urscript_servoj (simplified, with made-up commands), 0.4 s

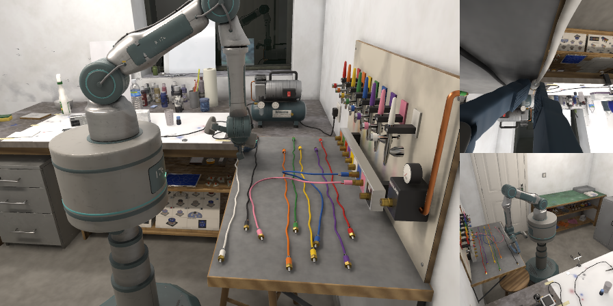R joints -13 55 124 -82 -53 17, 406 285 869, -6 80 -60, -97 9 23, 12. Torso joints 266. Base. Camera 545 -966 1363, -14 91 -38, 99 13 -4
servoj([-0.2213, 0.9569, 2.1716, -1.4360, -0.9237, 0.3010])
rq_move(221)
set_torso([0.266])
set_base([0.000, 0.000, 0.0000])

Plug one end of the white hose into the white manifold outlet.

servoj([-0.2222, 0.9678, 2.1632, -1.4489, -0.9255, 0.3235])
rq_move(232)
set_base([0.000, 0.000, 0.0001])
